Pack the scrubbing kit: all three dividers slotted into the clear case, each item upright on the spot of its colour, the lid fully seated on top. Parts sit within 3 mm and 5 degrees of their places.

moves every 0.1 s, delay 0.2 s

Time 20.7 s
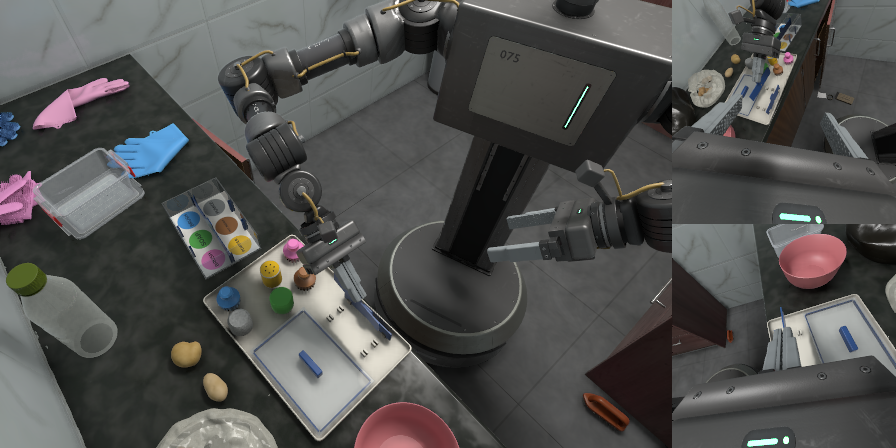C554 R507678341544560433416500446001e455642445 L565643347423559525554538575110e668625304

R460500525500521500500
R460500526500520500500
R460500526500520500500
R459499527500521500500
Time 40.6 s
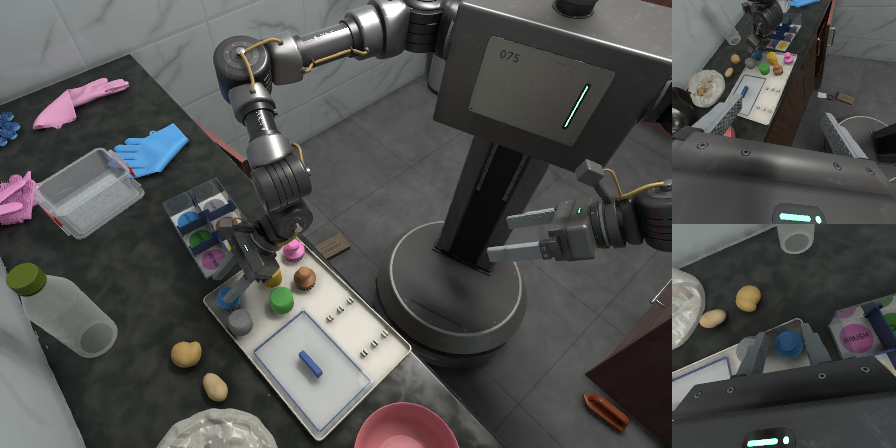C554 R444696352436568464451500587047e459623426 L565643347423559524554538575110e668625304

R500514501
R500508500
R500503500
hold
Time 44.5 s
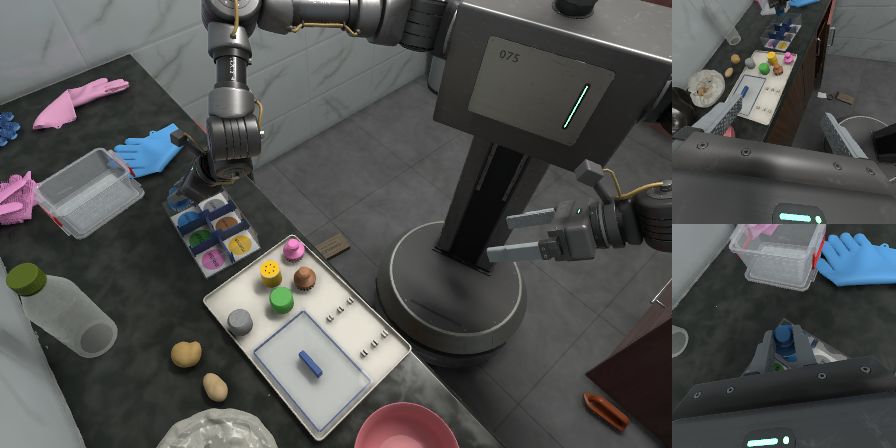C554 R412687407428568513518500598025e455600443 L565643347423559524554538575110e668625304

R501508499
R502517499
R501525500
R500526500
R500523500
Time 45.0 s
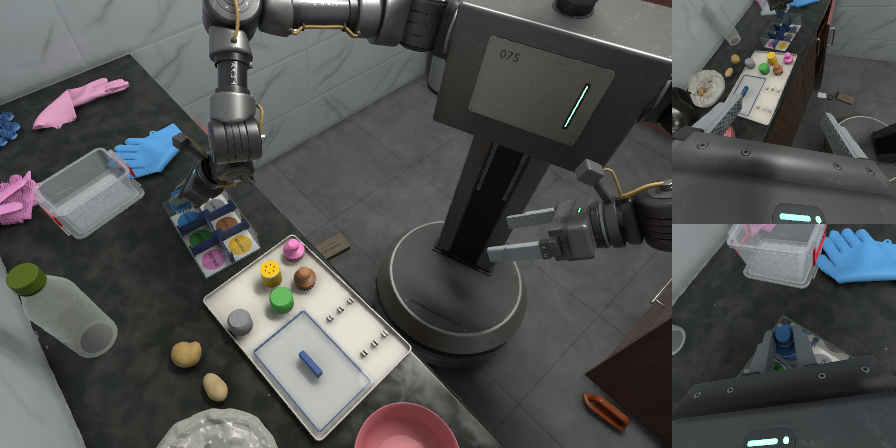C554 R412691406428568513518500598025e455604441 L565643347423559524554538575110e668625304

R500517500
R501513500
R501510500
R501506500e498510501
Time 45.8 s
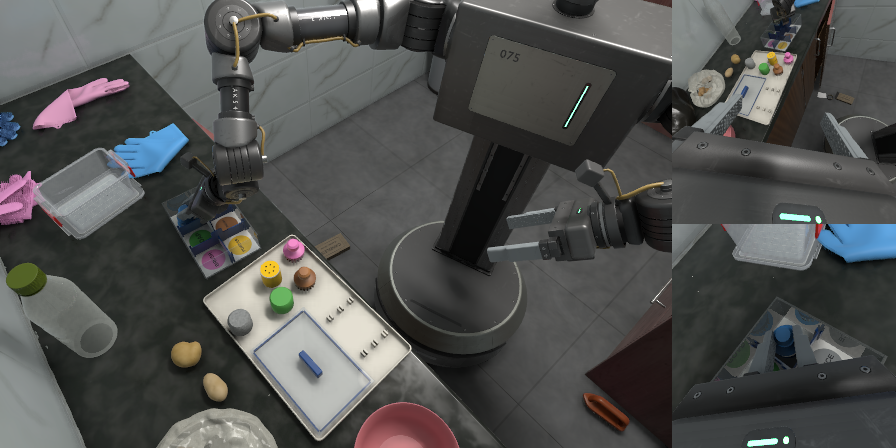C554 R412702406428568513518500598025e454612439 L565643347423559525554538575110e668625304

hold
R500500500500500500510
hold
hold
hold
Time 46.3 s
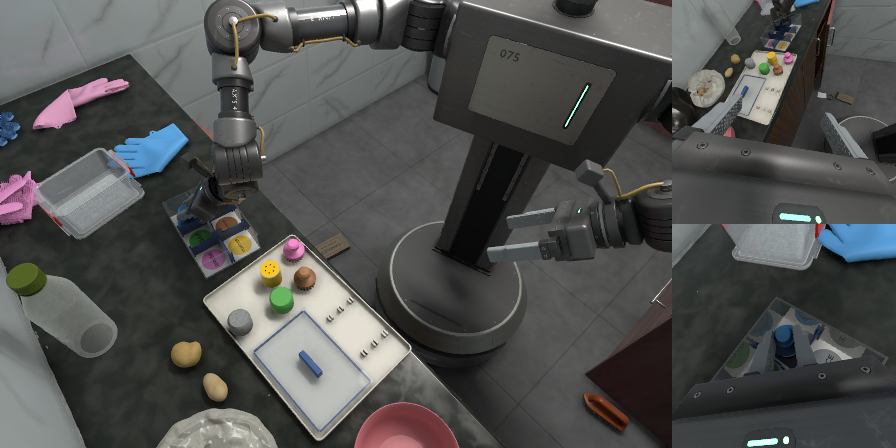C554 R412702406428568513518500598031e454612440 L565643347423559525554538575110e668625304

hold
hold
R501481500
R502464500500499500511
R507456497500495501500
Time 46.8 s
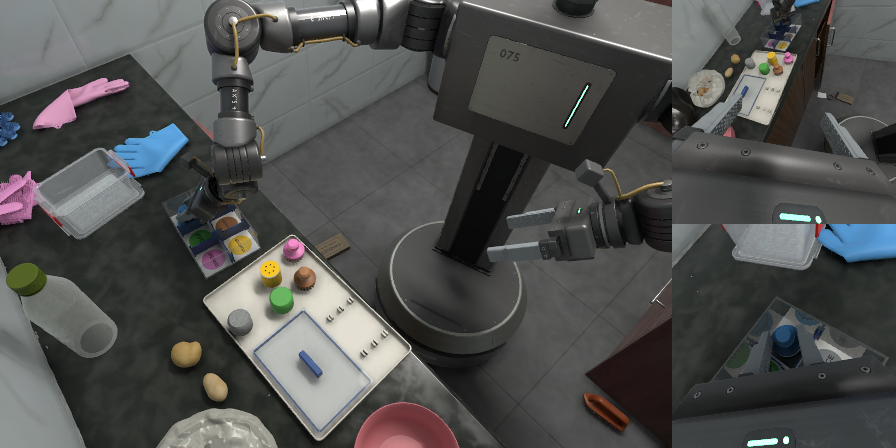C554 R412700407428568513518500598035e454611440 L565643347423559525554538575110e668625304

R513464495500490501500
R520478491500485500500
R524492489500482500500e499491513
R527500489501480500500
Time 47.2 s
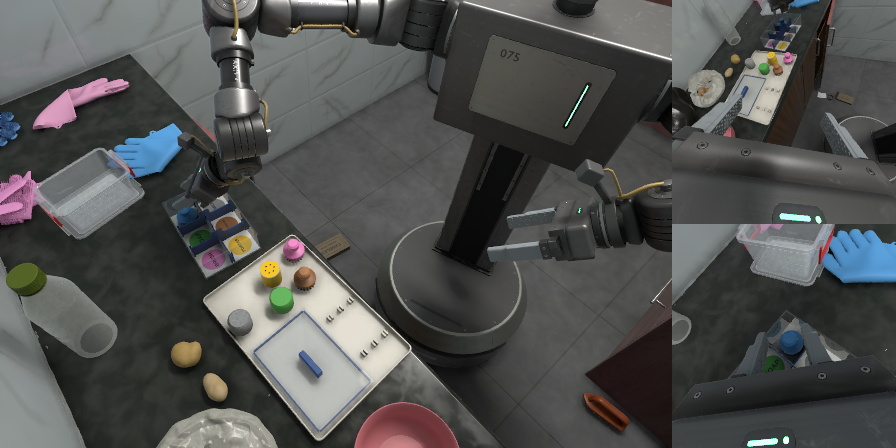C554 R417686404426567504506501600046e454603447 L565643347423559525554538575110e668625304

R528501488500480500500
R529501488500480500500
R529501488500479500500
R529501488500479500500
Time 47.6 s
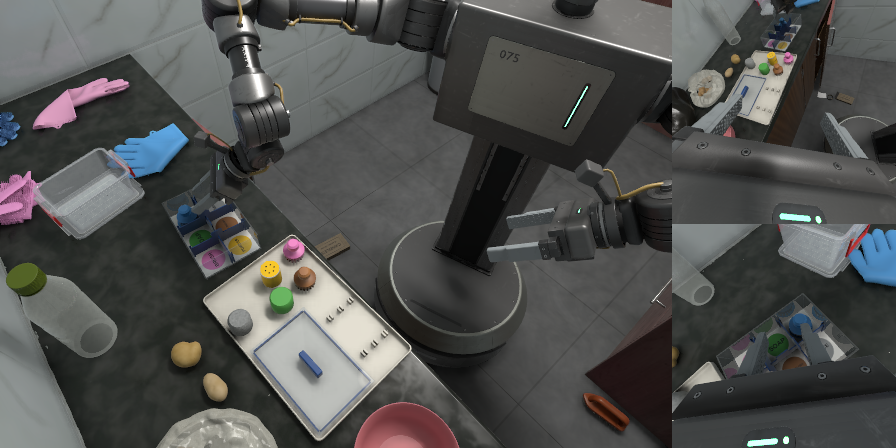C554 R428686400428567484479500598046e453602452 L565643347423559525554538575110e668625304

R529501488500479500500
R529501488500479499500e494518529
R530501488500479499500e494525535
R529501490500480500500e497525535
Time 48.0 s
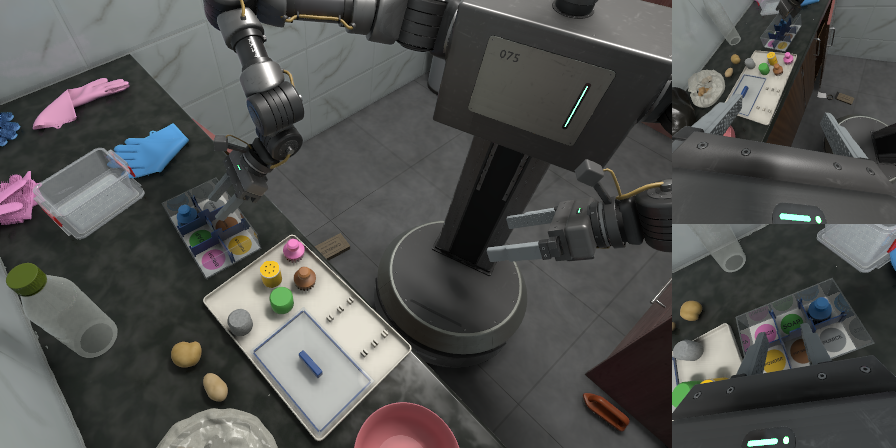C554 R439686394435568465452499588046e451605460 L565643347423559525554538575110e668625304

R529501490499480500500e498518532
R531501489500479500500
R532500488500479500500
R532499489499479500500
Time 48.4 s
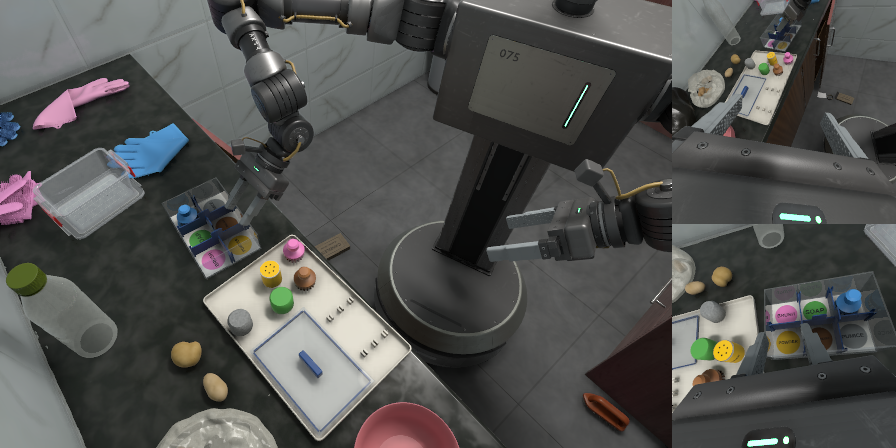C554 R450687390447568449430499572046e451613471 L565643347423559525554538575110e668625304

R531500490499479499500
R531501490500478499500
R531501489500479499500
R532501490500479499500
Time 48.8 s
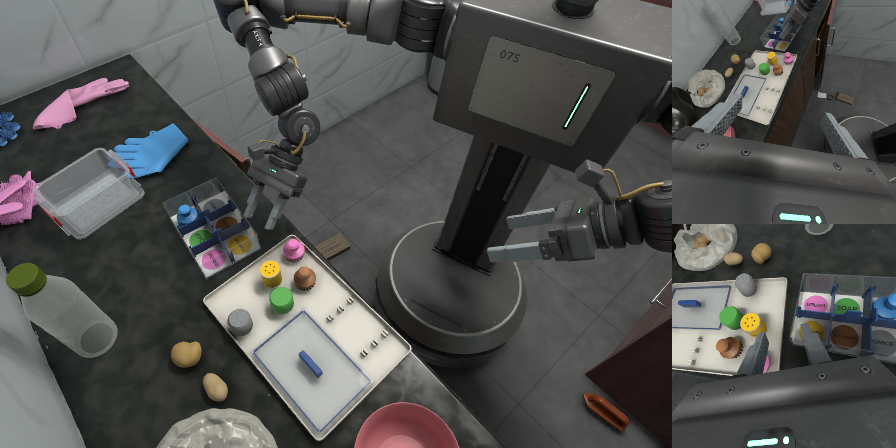C554 R462687386463568436413499549046e451618480 L565643347423559524554538575110e668625304

R532502490499479499500
R527510493499482500500
R520517495500486500500
R512520497500492500500
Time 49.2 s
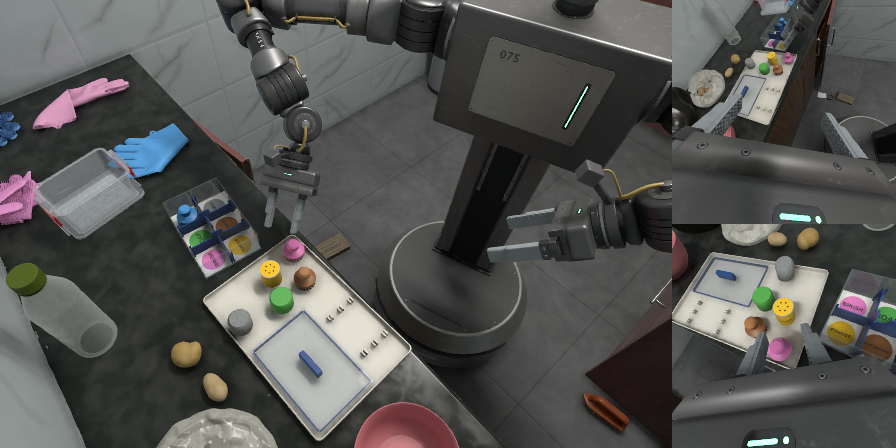C554 R474688382482567428403500525046e452621483 L565643347423559525554538575110e668625304

R505516498e500505496
R501511500
R500505500
hold
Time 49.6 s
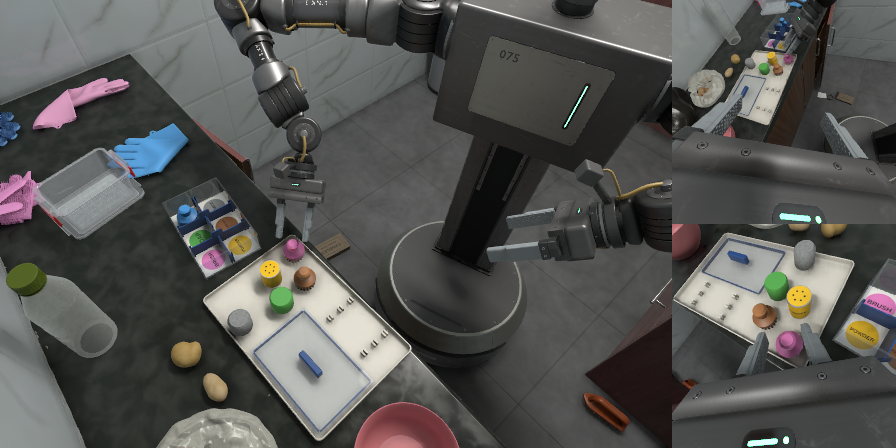C554 R477695381487567427402500518046e452624482 L565643347423559525554538575110e668625304

hold
hold
R500508500
R500515500
R500518501501500499500
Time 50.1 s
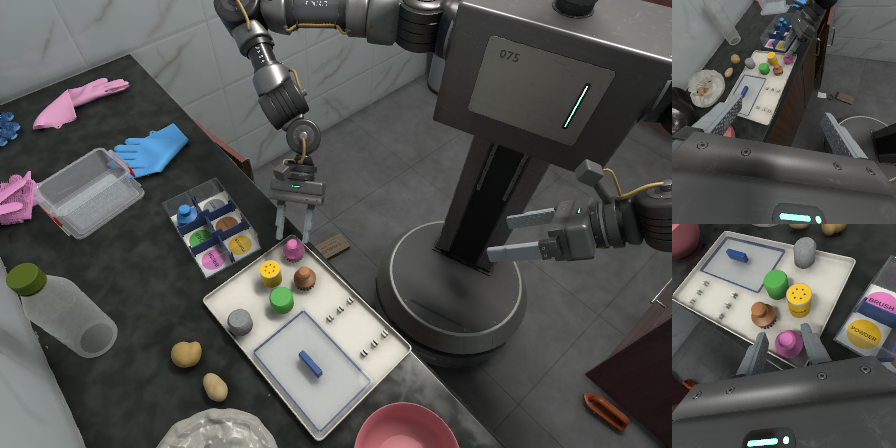C554 R477696381487567427402500518046e452624482 L565643347423559525554538575110e668625304

R499513500
R500507500
hold
hold
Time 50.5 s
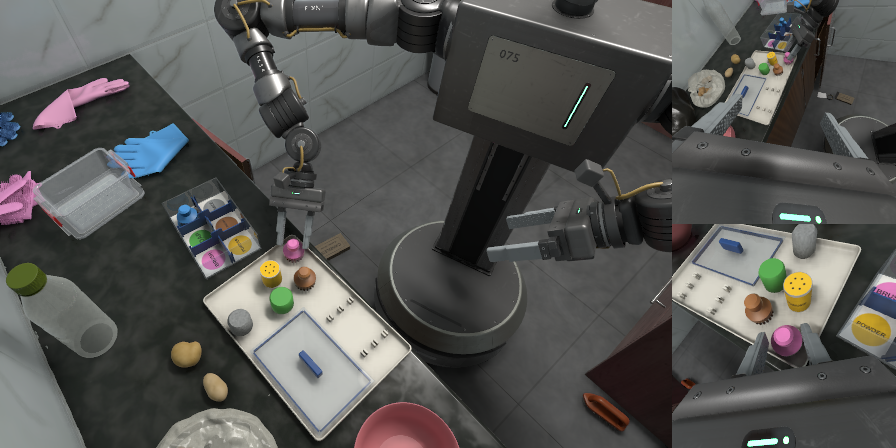C554 R477702381487568428402500518046e452627480 L565643347423559524554538575110e668625304

R500500500500500500476
R500500500
hold
hold
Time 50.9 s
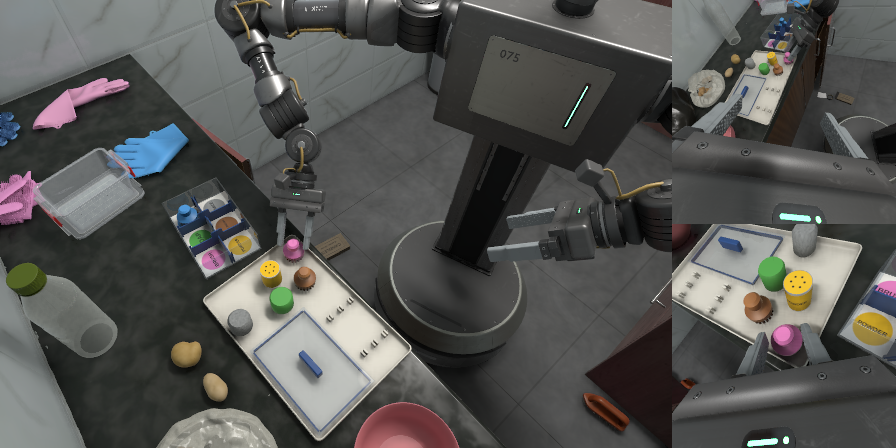C554 R477702381487568428402500518039e452627480 L565643347423559524554538575110e668625304

hold
hold
R500499500500500500496
hold
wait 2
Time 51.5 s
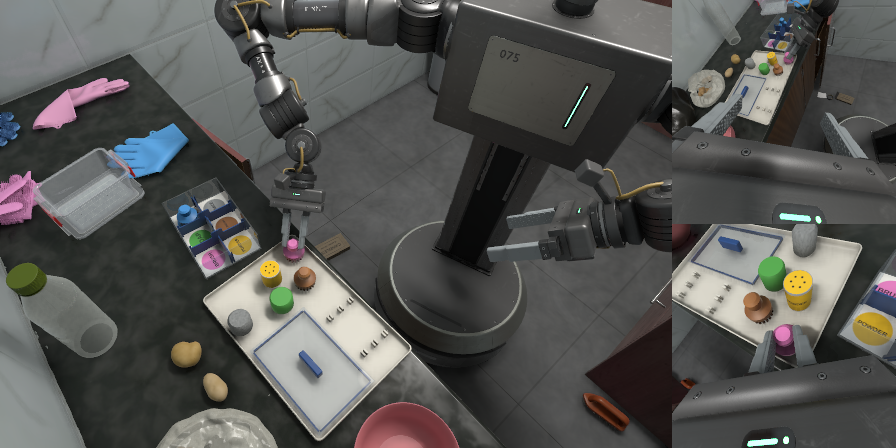C554 R477702381487568428402500518025e452627480 L565643347423559524554538575110e668625304

R500492500
R500482500
R500470500
R499462500
R490456499
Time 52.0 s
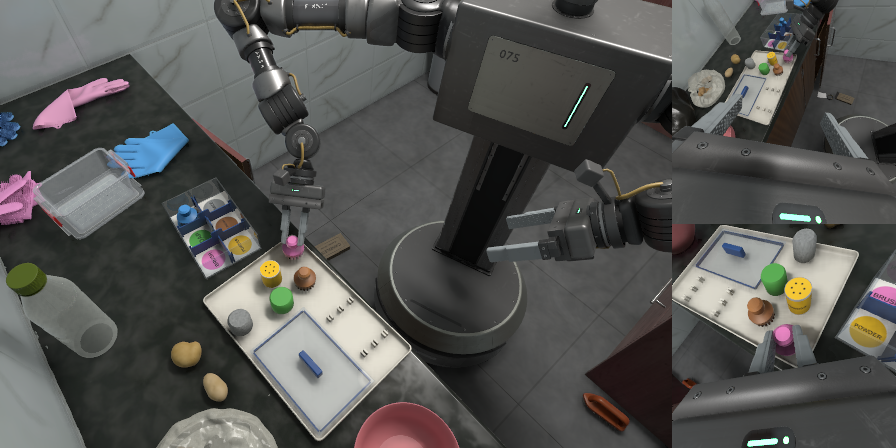C554 R477694381487568428402501518025e452624482 L565643347423559525554538575110e668625304

R479456498
R462469496
R449486495
R441497495
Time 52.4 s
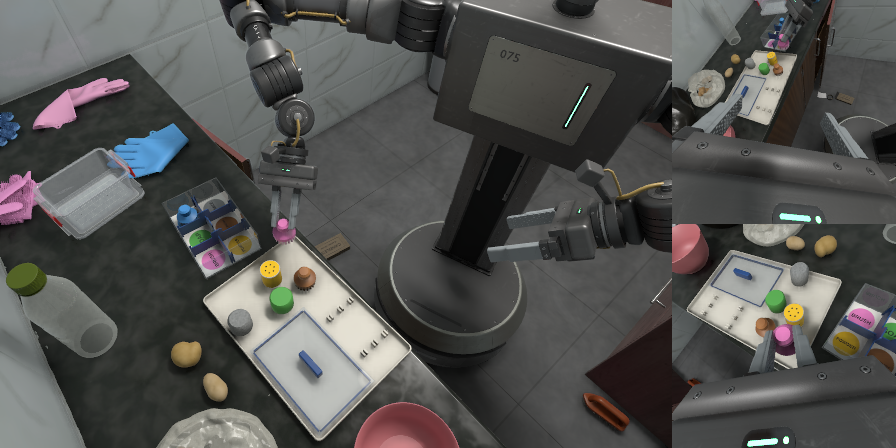C554 R467680380487568428402500518025e453618487 L565643347423559525554538575110e668625304

R440499495e502499507
R441500495e500498500
R443500495499500501500e499498495
R453508496
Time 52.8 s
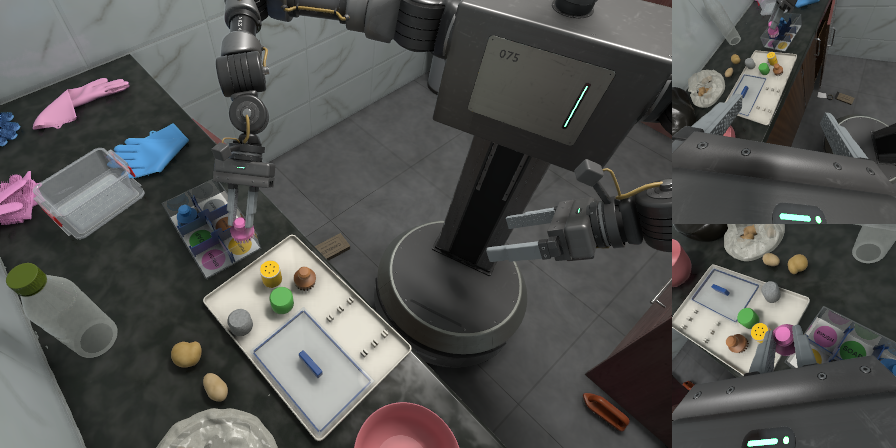C554 R446679379488568428402501517025e453617490 L565643347423559524554538575110e668625304

R465515497
R482518498
R493515499
R500509500
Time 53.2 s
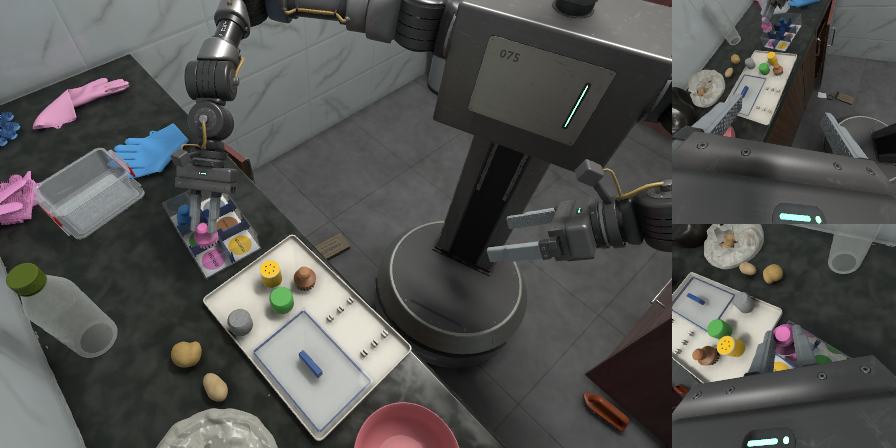C554 R432684378488568427402500517025e453618487 L565643347423559524554538575110e668625304

R501505501
R501502501
hold
hold
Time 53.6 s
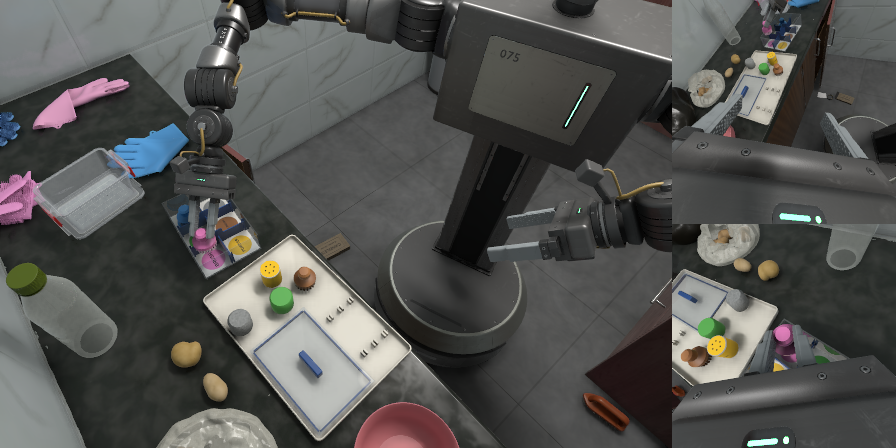C554 R432687378487568427402500517025e453619487 L565643347423559524554538575110e668625304

R501508501500501500500
R501517502
R501525502
R500526501
R500523501
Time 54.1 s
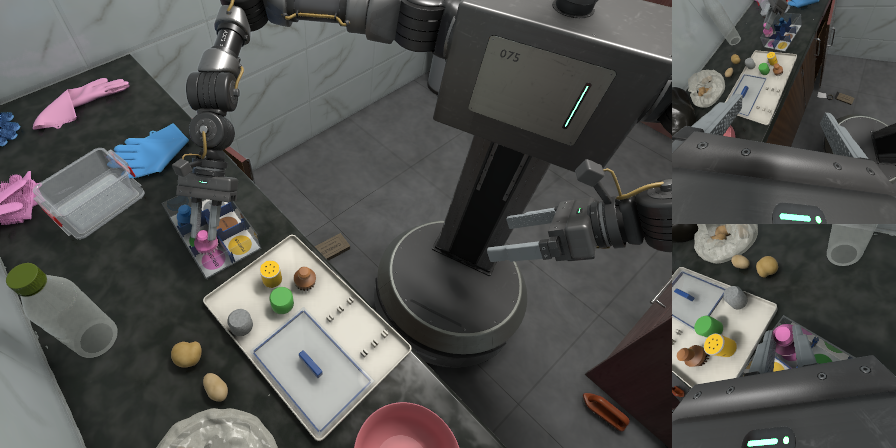C554 R432691378487568428402500518025e452621486 L565643347423559524554538575110e668625304

R500517500
R500513500
R501510500
R501507500
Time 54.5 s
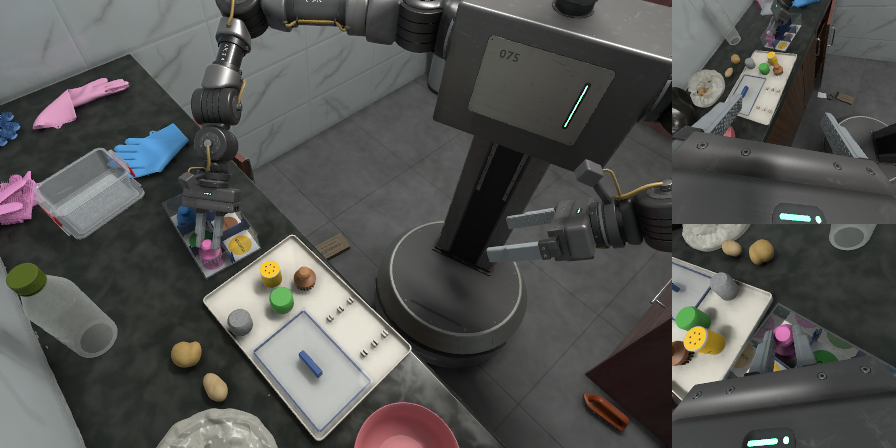C554 R432699378487568428402500518025e452624484 L565643347423559524554538575110e668625304

R500504500
hold
hold
hold
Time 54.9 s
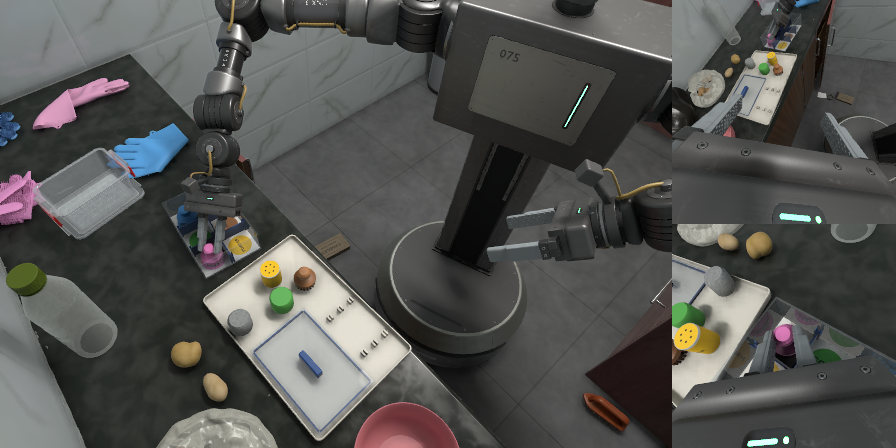C554 R432702378487568428402500518025e452624483 L565643347423559524554538575110e668625304

R501500500500500500510
hold
hold
hold
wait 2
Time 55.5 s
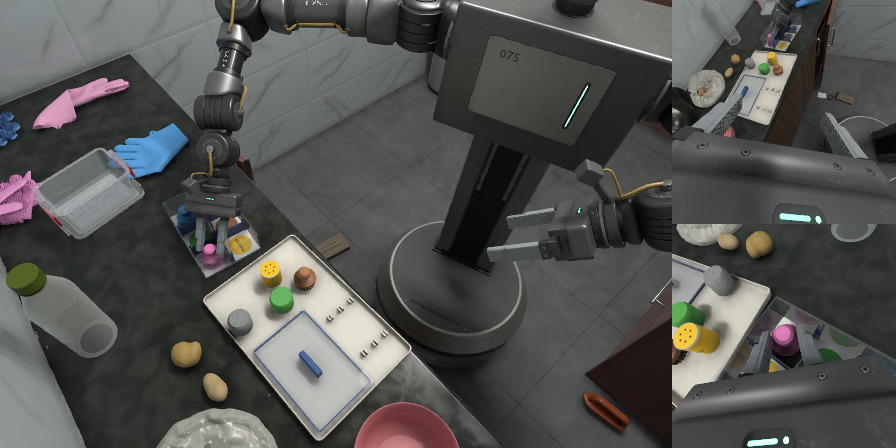C554 R432702378487568428402500518035e452624483 L565643347423559524554538575110e668625304

R500481500
R501464500500500500512
R510456497500503500500e501483508 Le501500500
R522463494502505499500
R537479489502509499500
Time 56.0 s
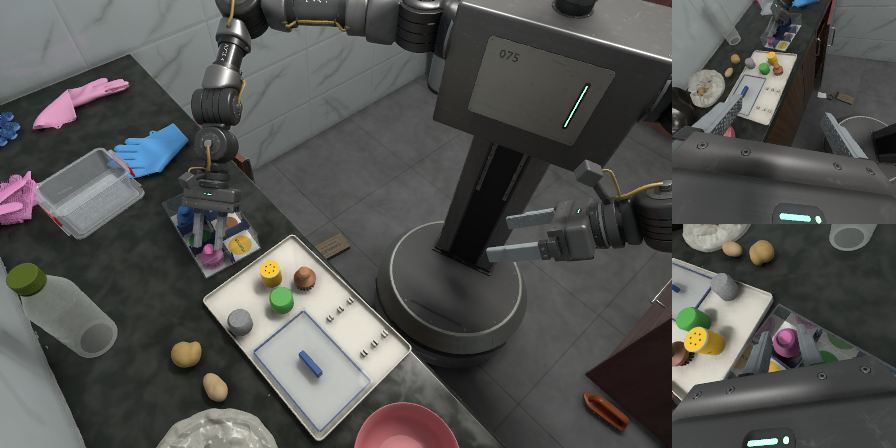C554 R432693378486568428402500519035e452621486 L565643347423559525554538575110e668625304

R546493485502511499500
R552502484503513499500
R553502484503513499500e495490449
R554502484503513499500e499484436
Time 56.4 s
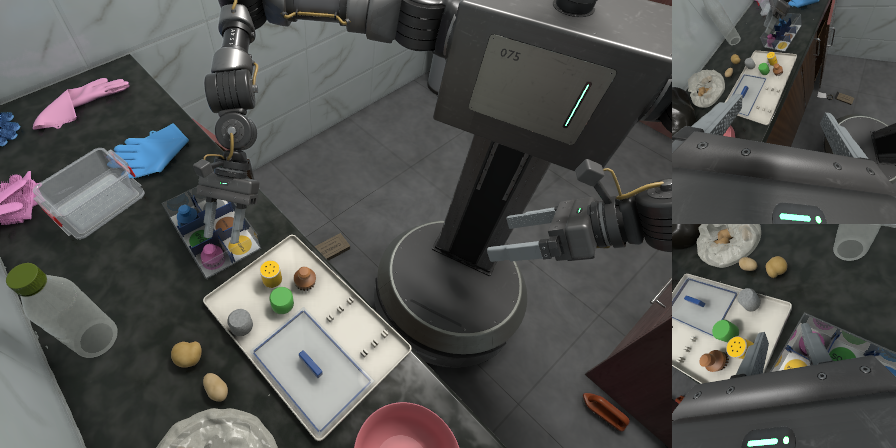C554 R447686374478569431405501531047e451618478 L565643347423559525554538575110e668625304

R554502484503513499500
R554502484503513499500
R551504485502513499500
R540512488502510500500
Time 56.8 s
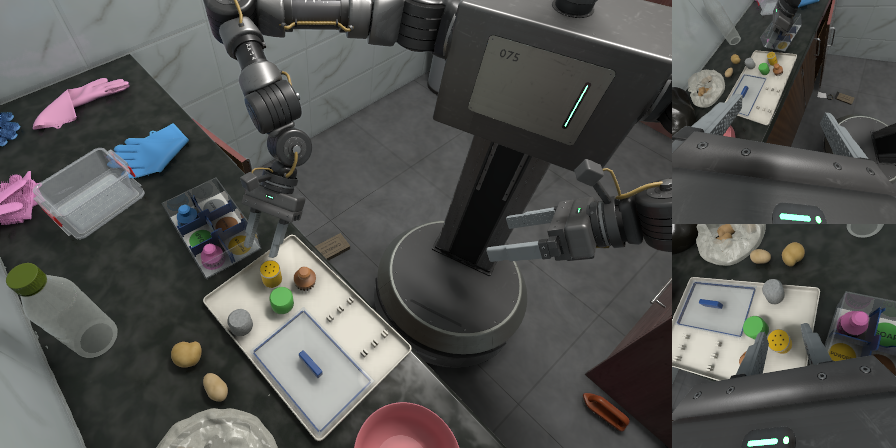C554 R468687367468572439412501547047e452611450 L565643347423559524554538575110e668625304

R528519491502507500500e529495432
R513521497501504500500
R504516500
R500510501
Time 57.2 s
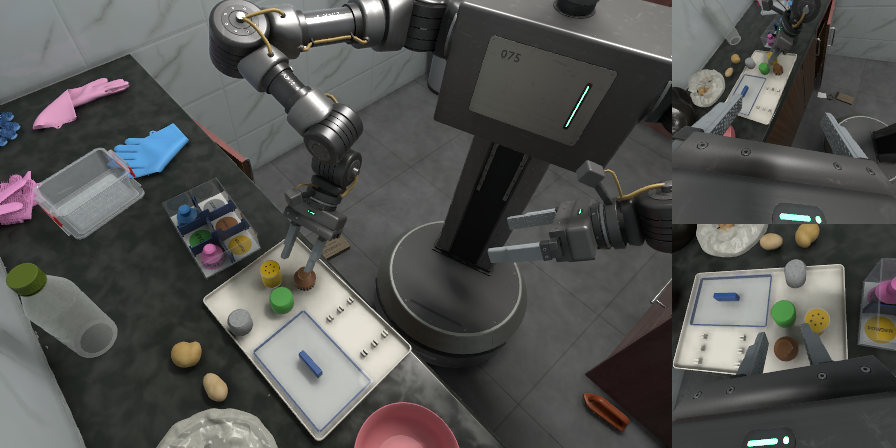C554 R482692362461574444418500557047e461608422 L565643347423559525554538575110e668625304

R500505501
hold
hold
R500500500
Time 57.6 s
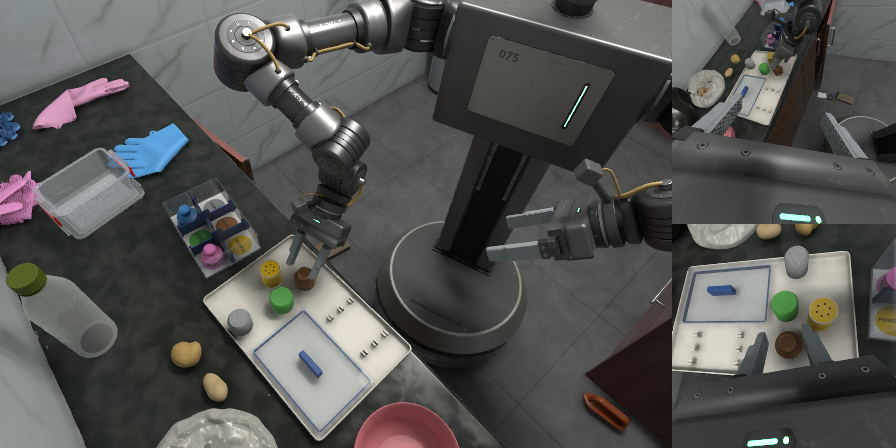C554 R483695362461573445418500558047e461610422 L565643347423559524554538575110e668625304

hold
hold
R500508501501501500500
R501515501
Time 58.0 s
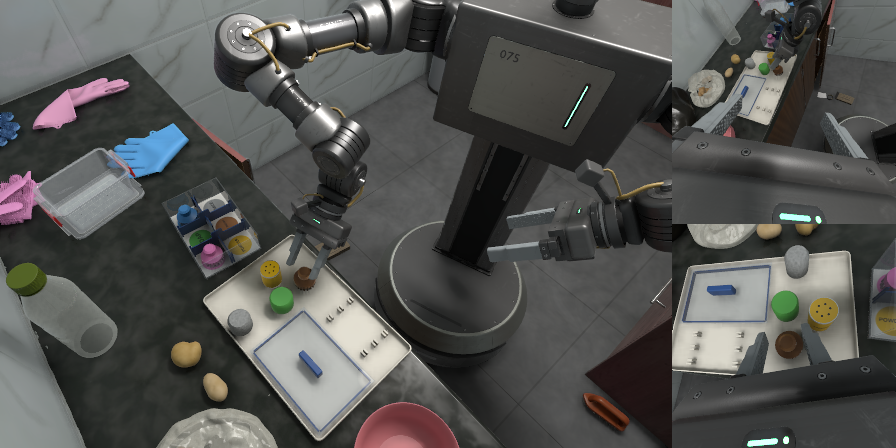C554 R483695362461574445418500558047e461610422 L565643347423559524554538575110e668625304

R501517501
R500513500
hold
R500502500
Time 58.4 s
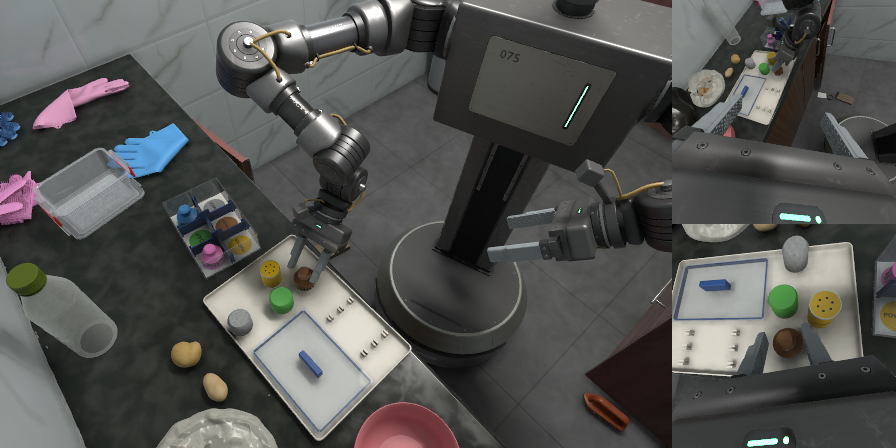C554 R483700363460574446419499558047e462615421 L565643347423559525554538575110e668625304

R500500500
R500500500500500500476
hold
hold
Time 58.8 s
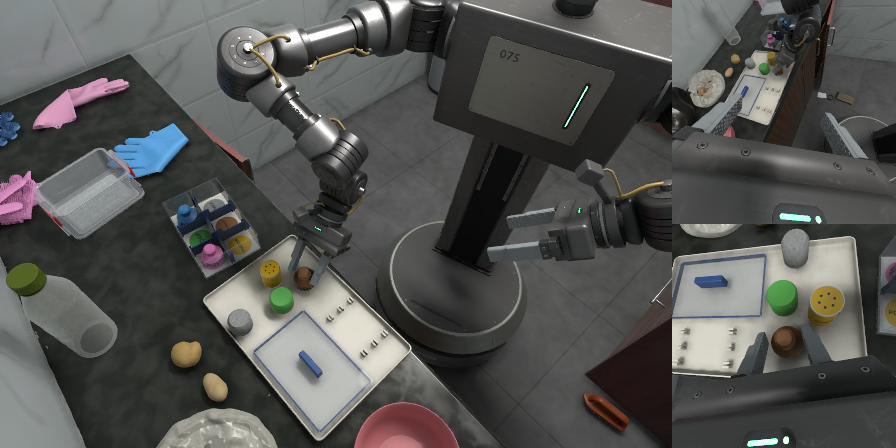C554 R483702363460574446419499558047e461616421 L565643347423559524554538575110e668625304

hold
R500500500500500500496
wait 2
R500491500
R500481500
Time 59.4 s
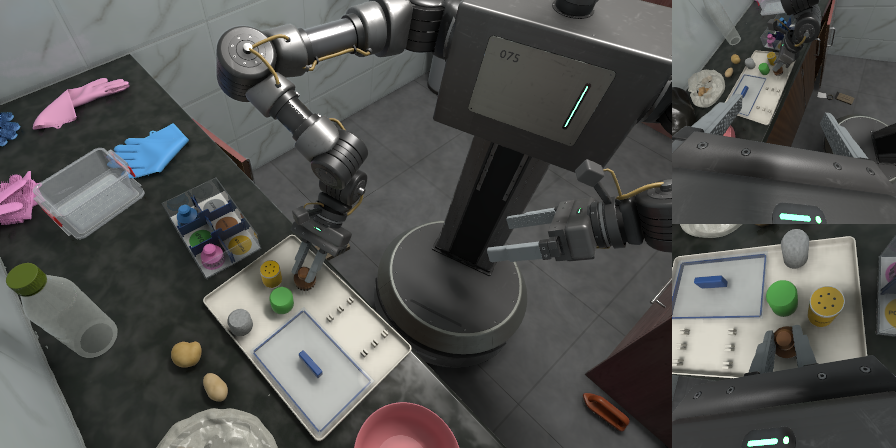C554 R483702363461574446419500558025e461616421 L565643347423559524554538575110e668625304

R500467500
R499460501e502464505
R489455505500502500500e496462519
R476457511500503500500e490468534
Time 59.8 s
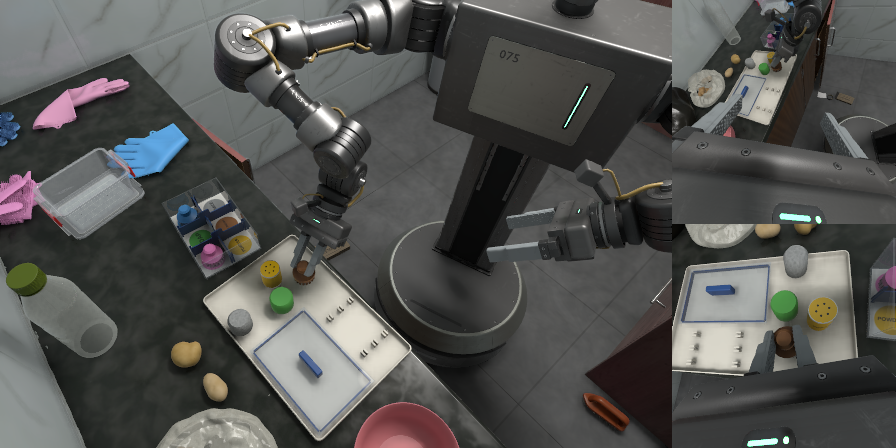C554 R483691363461574445419500558025e462607422 L565643347423559525554538575110e668625304

R461472519500505500500e481486551
R450488525500507500500e478501559
R446499531500508500500
R446500534500508500500
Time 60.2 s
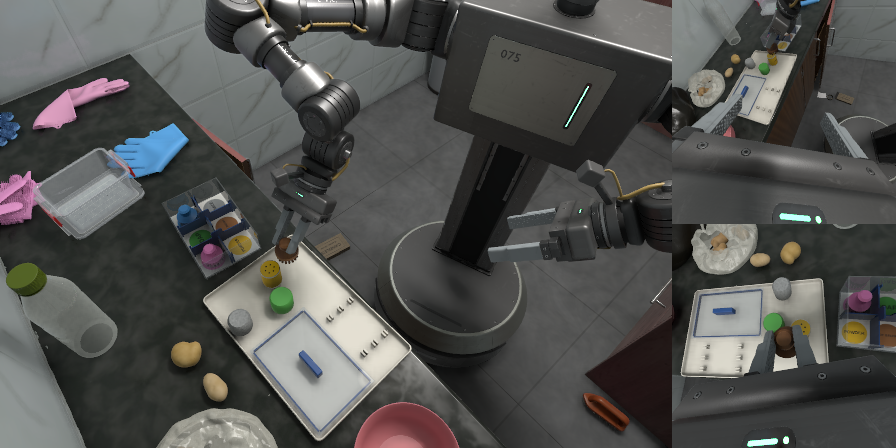C554 R470679369458574448422500563025e456599439 L565643347423559525554538575110e668625304

R451500537500507500500
R453499540500508500500
R455499543500508501500
R457500544500508501500e502515561
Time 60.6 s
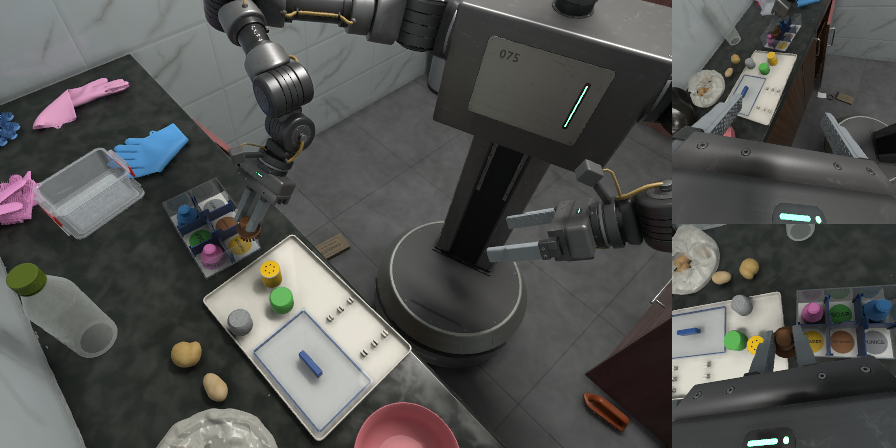C554 R450679384453574453429500571025e451606465 L565643347423559525554538575110e668625304

R465507540500506501500e504515552
R475514531500505500500
R486517518500503500500
R494515507
